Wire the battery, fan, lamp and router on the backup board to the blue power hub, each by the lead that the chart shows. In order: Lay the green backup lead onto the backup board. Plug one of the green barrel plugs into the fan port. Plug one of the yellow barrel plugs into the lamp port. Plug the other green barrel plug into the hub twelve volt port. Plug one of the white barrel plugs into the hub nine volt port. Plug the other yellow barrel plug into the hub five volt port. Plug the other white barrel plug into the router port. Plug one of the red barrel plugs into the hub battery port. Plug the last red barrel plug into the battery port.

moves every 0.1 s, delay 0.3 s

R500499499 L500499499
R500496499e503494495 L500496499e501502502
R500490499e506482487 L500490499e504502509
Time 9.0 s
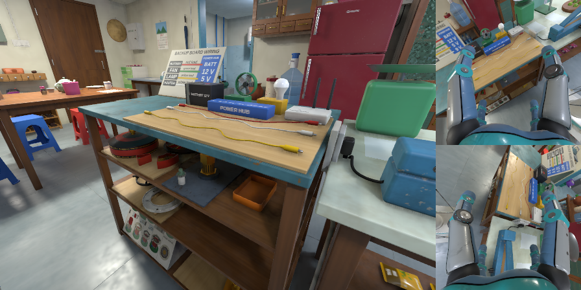C523 R560460280454564562583508555126t500427623i572500623m500572623r428500623e630480234 L430459326570550551571459443126t500573623i573500623m500427623r427500623e353482263 E521524

R499482499e508472483 L500483499e505497513
R499476499e507466483 L500477499e506491514
R500473499e505465486 L500473499e505486513
R501474500e503469488 L500474500e504484510
R500479499e503474490 L500478500e503486506
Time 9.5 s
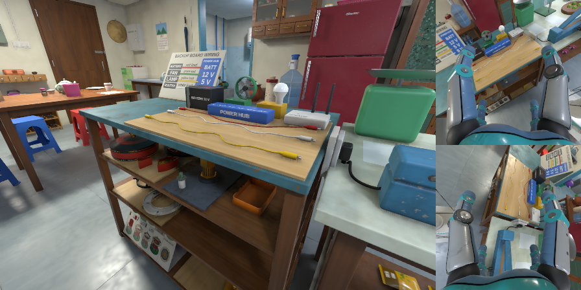C523 R559459280454564562583508555126t500427623i572500623m500572623r428500623e632477229 L430459326570550551571459443126t500573623i573500623m500427623r427500623e354486266 E521524

R500478499e502473490 L500478500e504485506
R500477500e502472490 L500477499e504485506
R500477500e502471490 L500477500e504485507
R500480500e502474490 L500480500e505487506
R500486500e503479489 L500487500e505493505
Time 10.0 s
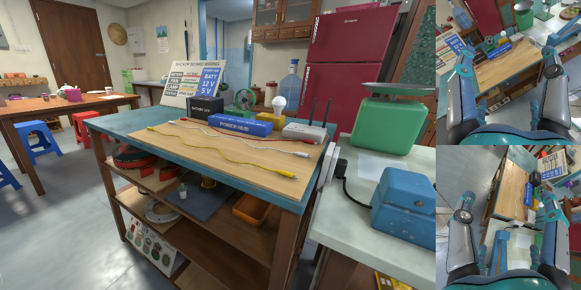C523 R560458280454564562583508555126t500427623i572500623m500572623r428500623e634472223 L430458326570550552571459443126t500573623i573500623m500427623r427500623e356490272 E521524

Re502488491 Le505500505
hold
hold
hold
hold
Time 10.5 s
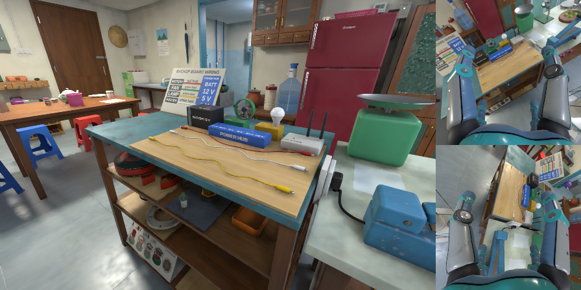C523 R560461280454564562583508555126t500427623i572500623m500572623r428500623e635469218 L430461326570550552571459444126t500573623i573500623m500427623r427500623e359494275 E521524

hold
L500498499 B500500504
B500500512
B500500521
B500501529
R499499499 B500501536
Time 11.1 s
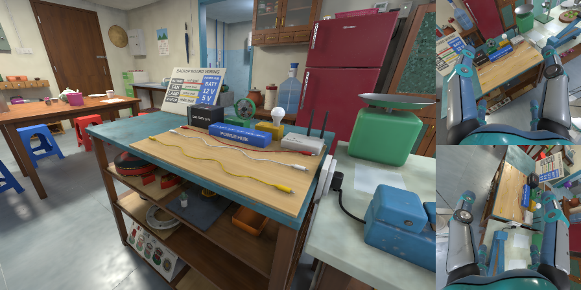C523 R560460280454564562583508555126t500427623i572500623m500572623r428500623e635468217 L430460326570550552571459444126t500573623i573500623m500427623r427500623e359494276 E521524

L499499500 B500502543
B500503550
L499499499 B500504557
B500506561
R499499500 B500507566
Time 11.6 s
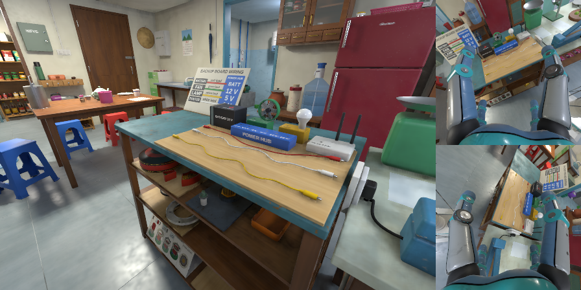C523 R560461280454564561583508555126t500427623i572500623m500572623r428500623e635468215 L430460326570550552571459444126t500573623i573500623m500427623r427500623e360494278 E521524

B500509571
B501510576
R500498500 L499498499 B502513578
B502514579
B502515580
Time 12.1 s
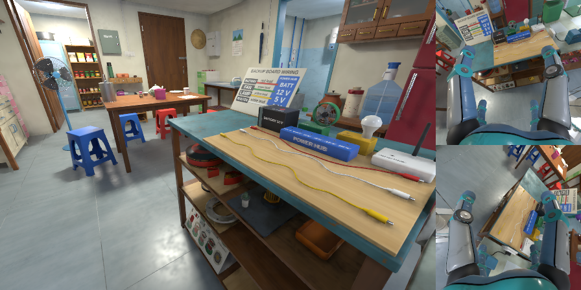C523 R559461280454564562583508555126t500427623i572500623m500572623r428500623e635468214 L430460326570550552571459444126t500573623i573500623m500427623r427500623e361494279 E521524

L500499499 B502518580
B502520577
B502522575
B502524573
B502527565
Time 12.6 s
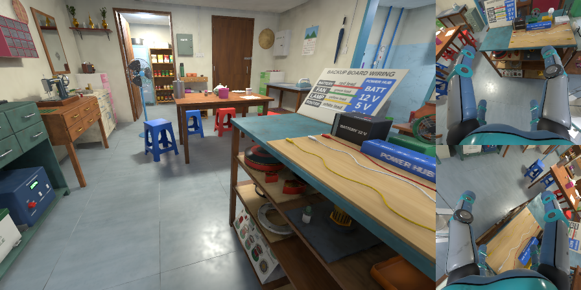C523 R559460281454564562583508555126t500427623i572500623m500572623r428500623e635468214 L430460326570550552571459444126t500573623i573500623m500427623r427500623e361494279 E521524

B501528561
B500530563
B499532559
L500499500 B499534555
B498536550
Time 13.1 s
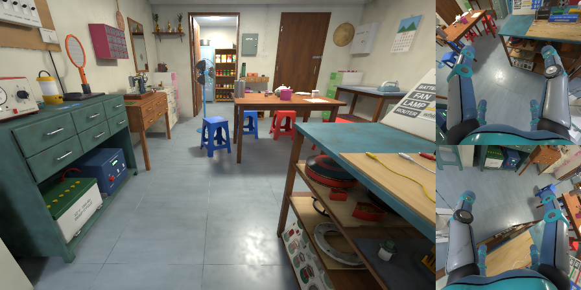C523 R559460281454564562583508555126t500427623i572500623m500572623r428500623e635468214 L430460326570550552571459444126t500573623i573500623m500427623r427500623e360494279 E521524

B499538542
R500499499 B498539534
L500499500 B498541526
B497542521
B496543515
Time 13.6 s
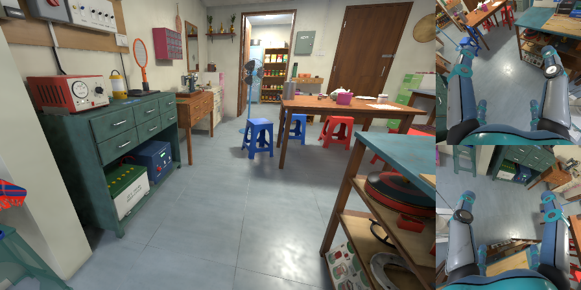C523 R559460281454564562583508555126t500427623i572500623m500572623r428500623e635468215 L430460326570550552571459444126t500573623i573500623m500427623r427500623e360494278 E521524

B496544511
L500498499 B496544512
B498544505
B505545501
B515545489
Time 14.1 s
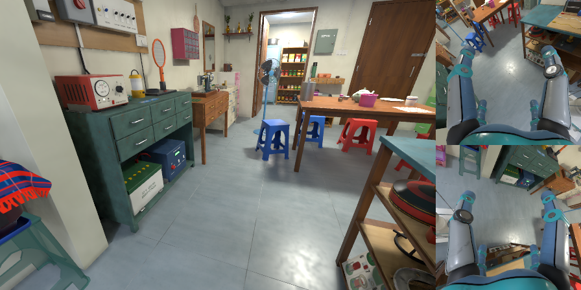C523 R559460280454564561583508555126t500427623i572500623m500572623r428500623e635468218 L430460326570550552571459444126t500573623i573500623m500427623r427500623e359494276 E521524

B524543473
R503500502 L503500503 B532542465
L502499500500501500500 B540541458
B548539453
B554537449
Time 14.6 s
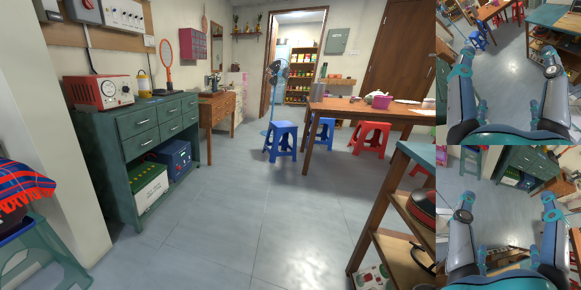C523 R559460280454564562583508555126t500427623i572500623m500572623r428500623e634468217 L430460326570550552571459444126t500573623i573500623m500427623r427500623e358494273 E521524

L502499503 B559535446
R501500501 B563534445
B567531445
B568529444
B568527443
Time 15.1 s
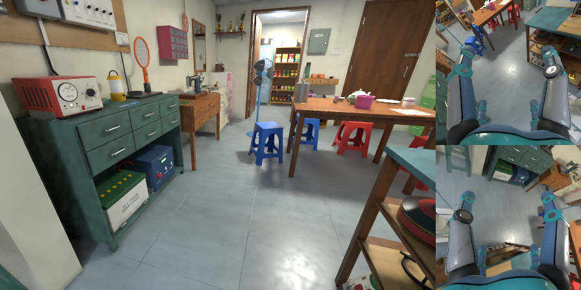C523 R559460280454564562583508555126t500427623i572500623m500572623r428500623e634468216 L430460326570550551571459443126t500573623i573500623m500427623r427500623e357494271 E521524

B567524443
R500498499 L500499499 B564522445
B560520446
B556518448
B551516451
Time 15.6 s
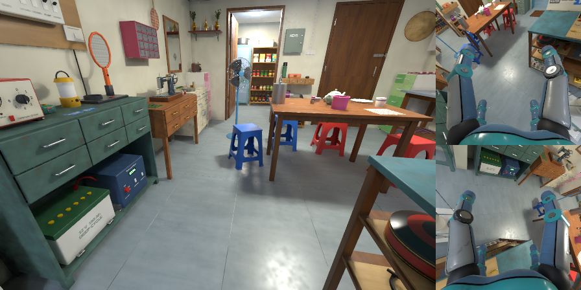C523 R560460280454564562583508555126t500427623i572500623m500572623r428500623e634468216 L430460327570550551571459443126t500573623i573500623m500427623r427500623e357494271 E521524

L499498497 B544514453
B537512456
R499498496 B530511459
B521510462
B512510465
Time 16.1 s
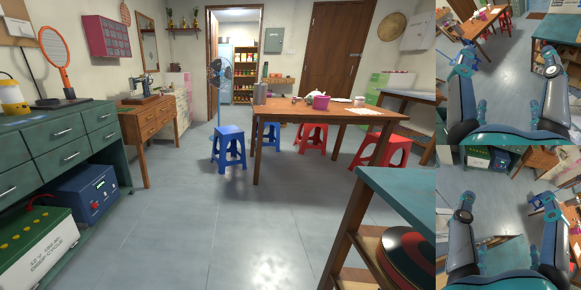C524 R560460280454564561583508555126t500427623i572500623m500572623r428500623e634468216 L431460326570550551571458443126t500573623i573500623m500427623r427500623e358493272 E521524

B504509472
hold
hold
R499499500 L499499499
hold
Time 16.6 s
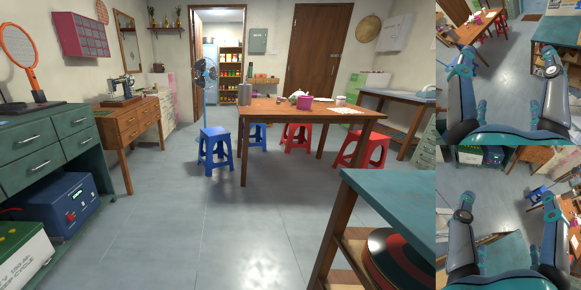C523 R560460280454564562583508555126t500427623i572500623m500572623r428500623e635468218 L431460326570550551571459443126t500573623i573500623m500427623r427500623e359494275 E521524

hold
hold
B500500500 E493500
E472502
E442504
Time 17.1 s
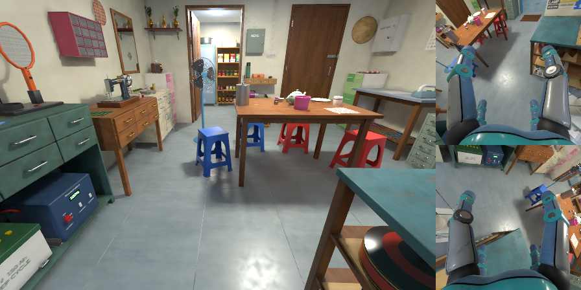C523 R560460280454564562583508555126t500427623i572500623m500572623r428500623e635468218 L430460326570550551571459443126t500573623i573500623m500427623r427500623e359494276 E521524

E408506
E381508
E363510
E356510
E362509
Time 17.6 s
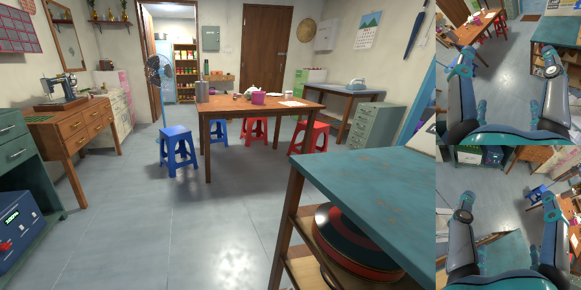C524 R544460295439564547566508575126t500427623i572500623m500572623r428500623e633468255 L407460305554550568584459464126t500573623i573500623m500427623r427500623e352493237 E506525

E380508
E409506
E445504
hold
hold
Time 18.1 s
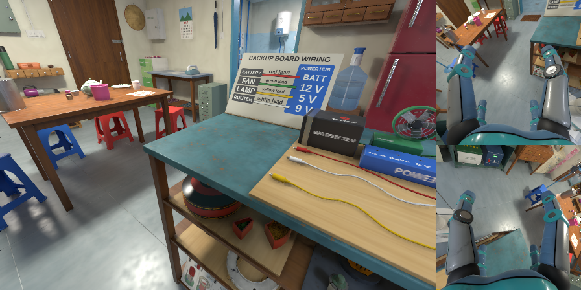C527 R488459309423564495500508600126t500427623i572500623m500572623r428500623e582467338 L380459225495550587586459528126t500573623i573500623m500427623r427500623e383492138 E464527

hold
hold
hold
hold
hold
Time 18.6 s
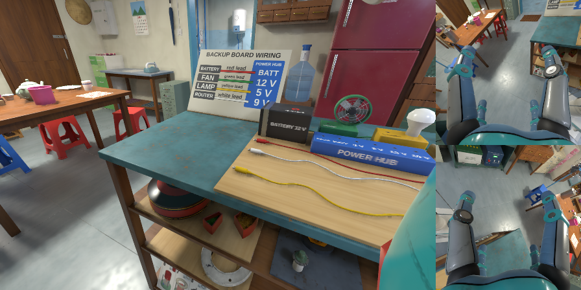C528 R478459307425564484486508599126t500427623i572500623m500572623r428500623e566467349 L381459209484550585582459540126t500573623i573500623m500427623r427500623e397492123 E456528

Ri504500498r496500498
Ri511500494r489500494
Ri517500490r483500490
Ri516500491r484500491
Ri512500492r488500492
Ri508500494r492500494
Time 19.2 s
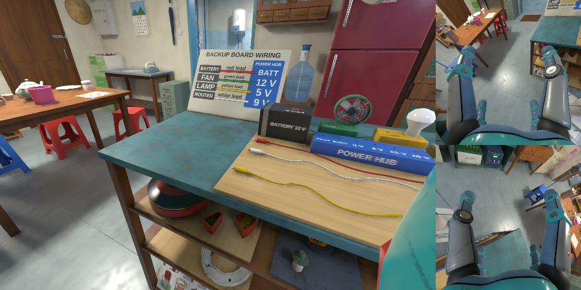C528 R478459307425564484486508599126t500427623i578500620m500572623r422500620e566467349 L381459209483550585582459540126t500573623i573500623m500427623r427500623e397492123 E456528

Ri505500496r495500496
Ri503500497r498500498
Rt500503500i505500496m500497500r495500496
R504499502501498500500t500512500m500489500
R508499504502496500500t500512500m500488500
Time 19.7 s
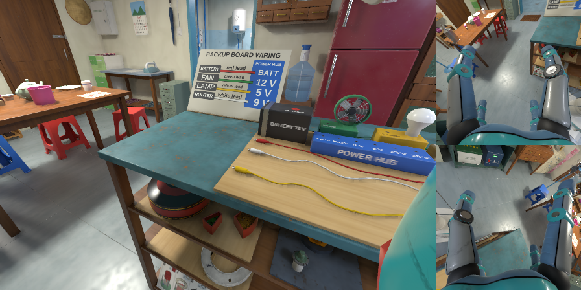C528 R478459307425564484486508599126t500427623i592500612m500572623r408500612e566467349 L381459209483550585582459540126t500573623i573500623m500427623r427500623e397492123 E456528

R515499509503493500500t500511500m500489500
R523500513505490499500t500507499m500490499
R529501517507487499500t500506500m500489500
R533501520508485499500t500505500m500489500
R534502521508484499500t500505500m500488500e518519494
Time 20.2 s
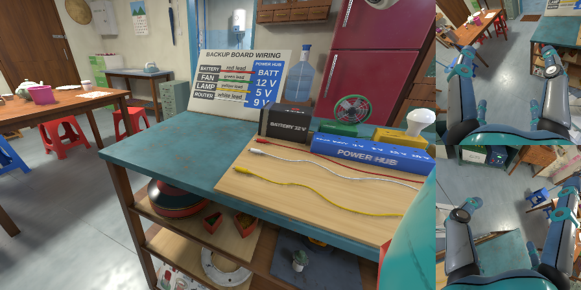C528 R482459309426565480478504597105t500441623i595500609m500559624r405500609e570469348 L381459209484550585582459540126t500573623i573500623m500427623r427500623e397492123 E456528

R534503521508483499500t500507500m500489497
R534504521508483499500t500508500m500488494
R535505521508484498500t500508500m500488490
R535506521508484498500t500508498m500488490e518505492
R534507521508484498500t500507496m500489493e523498490
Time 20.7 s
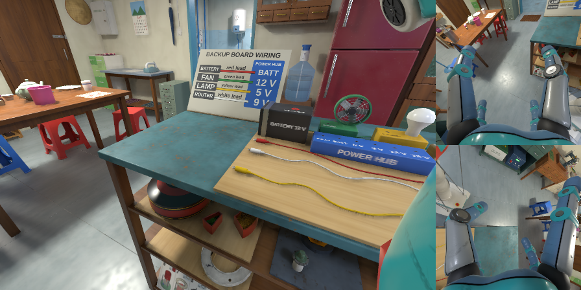C528 R500461320434569470451491586079t500450623i596500609m500542622r404500609e582477345 L381459209484550585582458540126t500573623i573500623m500427623r427500623e397492123 E456528

R534508520508484499500t500509493m500489497e525494488
R535509520509483499500t500512490e523492488
R535509521509483498500t500512492e522492488
R534510521508484498500t500509495e520492488
R534511521508484499500t500506498e520490487
